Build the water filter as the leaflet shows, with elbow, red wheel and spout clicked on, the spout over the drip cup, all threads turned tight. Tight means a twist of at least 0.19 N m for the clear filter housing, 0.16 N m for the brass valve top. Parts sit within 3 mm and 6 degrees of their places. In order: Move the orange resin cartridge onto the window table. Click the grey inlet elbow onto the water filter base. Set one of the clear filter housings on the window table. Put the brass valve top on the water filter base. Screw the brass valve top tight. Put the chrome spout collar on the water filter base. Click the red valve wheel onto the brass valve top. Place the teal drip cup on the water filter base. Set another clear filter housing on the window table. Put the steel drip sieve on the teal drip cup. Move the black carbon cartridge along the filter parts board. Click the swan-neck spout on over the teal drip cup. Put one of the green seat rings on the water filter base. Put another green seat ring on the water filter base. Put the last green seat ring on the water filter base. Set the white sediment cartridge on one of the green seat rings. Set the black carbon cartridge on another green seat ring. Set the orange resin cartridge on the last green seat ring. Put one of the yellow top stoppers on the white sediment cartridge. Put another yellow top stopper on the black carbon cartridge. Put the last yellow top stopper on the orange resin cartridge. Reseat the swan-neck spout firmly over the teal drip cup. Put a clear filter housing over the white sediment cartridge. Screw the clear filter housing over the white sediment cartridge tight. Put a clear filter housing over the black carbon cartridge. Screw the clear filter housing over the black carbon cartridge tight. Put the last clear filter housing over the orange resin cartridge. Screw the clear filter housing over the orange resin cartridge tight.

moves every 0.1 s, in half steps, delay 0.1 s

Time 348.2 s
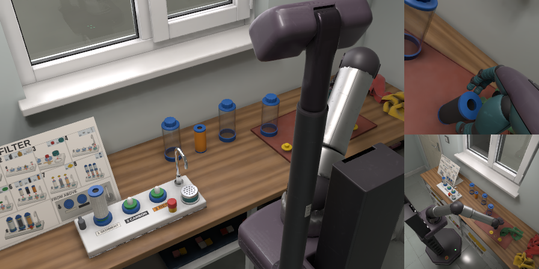C538 R604739595500600501453499588053t515513624i524581625m507581625r490540566l479539560e597641500

Rt500504500i500495500m500495500
Rt500504500i500495500m500495500
Rt500504500i500495500m500495500
Rt500504500i500495500m500495500
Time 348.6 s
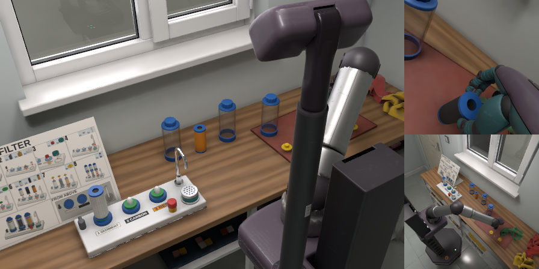C538 R604739595500600501453499588042t515517624i524575625m507575625r490540566l479539560e597642501

Rt500501500i500499500m500499500
Rt500506499i499498499m500498499r500500499l500500499
Rt500511498i499496499m500497499r500500497l500500497
Rt501512498i499495499m500495498
Rt501512498i499494499m500494498r500500497
Ri499493499r500500497l501501498
